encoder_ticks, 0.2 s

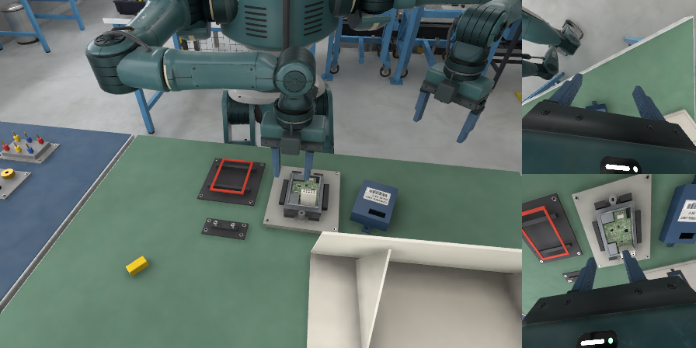R joints 87 18 -89 98 -93 91 -86, 427 -17 949, 1 0 -100, 25 97 0, 48. L joints 92 79 -90 129 -88 91 -5, 335 314 968, -1 0 -100, 82 58 -1, 91. Torso joints 392. Base. Camera 910 -93 1400, -73 2 -68, 6 100 -3
3043,2258,1037,3163,989,3078,1071,48,3090,2952,1026,3516,1043,3088,1988,91,392,0,0,2048

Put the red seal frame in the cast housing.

3035,2357,1017,3291,980,3060,1101,83,3088,2951,1024,3515,1040,3085,1988,91,394,0,0,2048
